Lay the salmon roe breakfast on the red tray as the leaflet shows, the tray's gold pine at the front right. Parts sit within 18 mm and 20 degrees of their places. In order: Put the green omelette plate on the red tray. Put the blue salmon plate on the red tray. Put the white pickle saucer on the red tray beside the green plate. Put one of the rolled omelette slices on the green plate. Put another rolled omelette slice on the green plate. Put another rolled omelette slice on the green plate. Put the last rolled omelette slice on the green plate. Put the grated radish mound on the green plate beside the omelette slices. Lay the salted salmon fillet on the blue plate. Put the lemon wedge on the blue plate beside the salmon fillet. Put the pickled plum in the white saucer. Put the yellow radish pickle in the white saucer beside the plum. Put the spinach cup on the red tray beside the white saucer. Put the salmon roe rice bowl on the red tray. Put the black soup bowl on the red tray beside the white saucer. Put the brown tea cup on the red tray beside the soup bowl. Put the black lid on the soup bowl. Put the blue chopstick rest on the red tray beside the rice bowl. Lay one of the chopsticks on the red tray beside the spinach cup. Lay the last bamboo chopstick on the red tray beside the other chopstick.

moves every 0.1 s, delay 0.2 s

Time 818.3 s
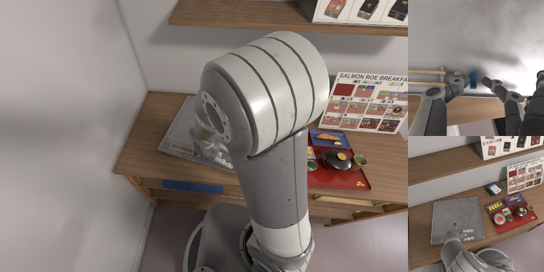C555 R504683351508597523595500468025t500475676i530625657m500523678r470625657e512532285

R505500498
R505499499
R505500499
R502502499
R498503500
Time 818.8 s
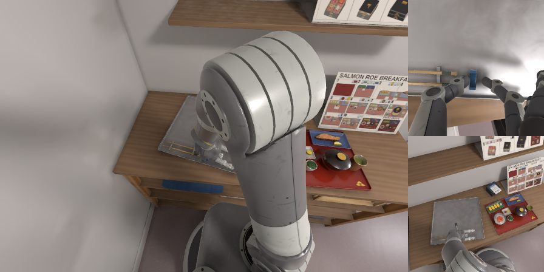C555 R506684350507597523595500468025t500475676i530625657m500523678r470625657e513532286

R497503501
R499502501
hold
hold
Rt500504500m500495500
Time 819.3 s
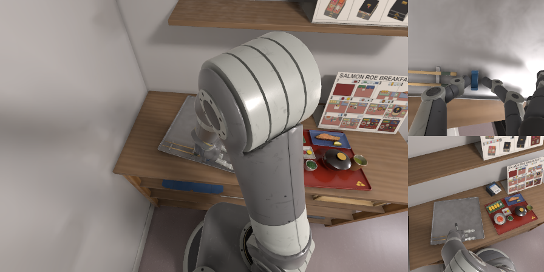C555 R505685351507597523595500468024t500476676i530625657m500523678r470625657e512532287

hold
Rt500504500m500495500
Rt500504500m500495500
Rt500504500m500495500
Rt500504500
Rt500501500m500499500
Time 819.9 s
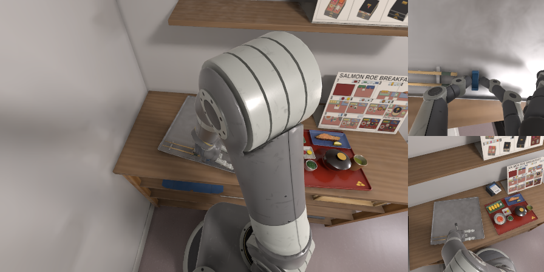C555 R505685351507597523595501468015t500479676i530625657m500517678r470625657e512532287

Rt500503499i500497503m500495498r500498502
Ri500494505m500494497r500494505
Rt500504499i500493506m500493498r500492506
Ri500492506m500494498r500493506
Ri500492506r500492506
Ri500492506r500492506
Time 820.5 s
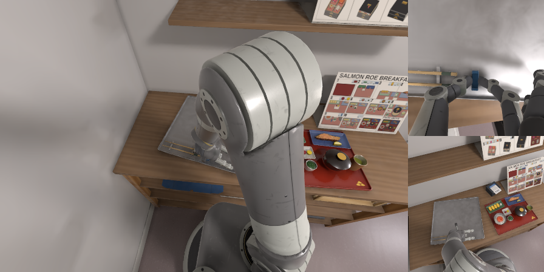C555 R505685351507597523595501468012t500480676i530620661m500515678r470619661e512532287

R501499499i500492505r500496503
R501495499i500493505r500496502
R500485500
R500474500i500499501m500496499r500498501
R500463500i500501499r500499500
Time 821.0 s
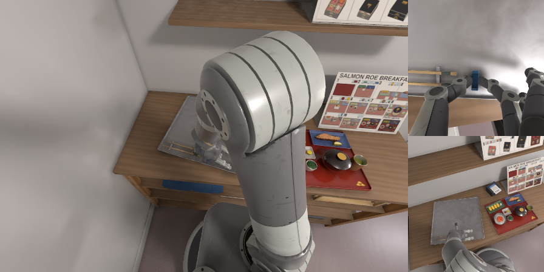C555 R506684350507597523595500468011t500480676i530608669m500515678r470611668e513532285

R500453500i500503498r500501500
R512456499t500503499
R534470498
R551485497499499499500
R557495496500498499500m500494498r500501499
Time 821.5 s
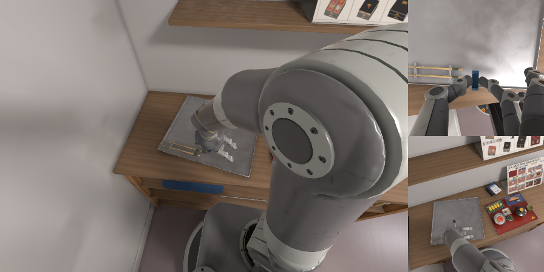C555 R508663350507597523595501468012t500480676i530609669m500515678r470610668e528524271

R559499494500498500500t500504498i500498501r500500499
R559500493500498500500m500493498r500499500
R559500493500498499500i500497501r500496502
R559501491500498499500i500498501
R558501488500498499500
